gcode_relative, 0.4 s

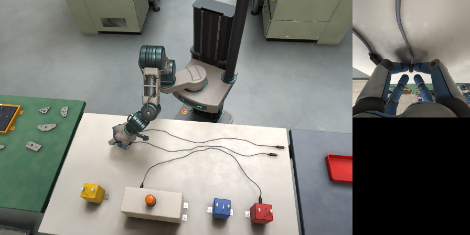R 579 -164 25, 24 -54 -81, 87 -24 42, 25, tips 0 -21 157, 21 0 157, 0 22 157, -22 0 157. Base. Camera 849 421 1100, -42 -31 -85, -50 86 -7

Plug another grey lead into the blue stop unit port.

G91 G1 X0.0 Y0.0 Z0.0 A0.0 B0.0 C0.0 S20.4
M100 (middle) 0.0 -7.1 0.1
M100 (ring) 7.1 0.0 0.1
